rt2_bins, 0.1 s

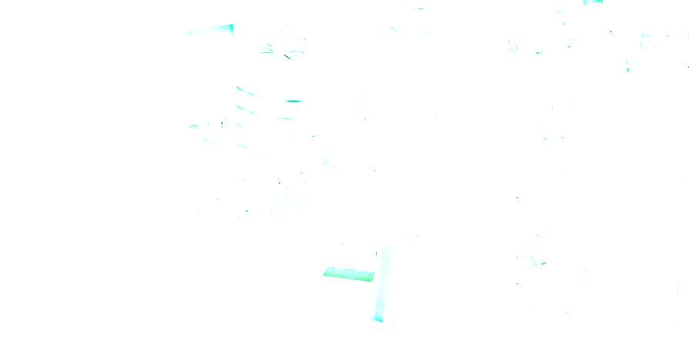R 431 -89 179, 0 0 -100, 0 -100 0, 128. L 331 335 87, 0 0 -100, -89 -45 0, 17. Base. Camera -231 837 403, 73 -58 -36, -62 -79 1

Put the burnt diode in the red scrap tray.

0 128 128 128 128 128 128 0 129 129 128 128 128 128 220 128 128 128
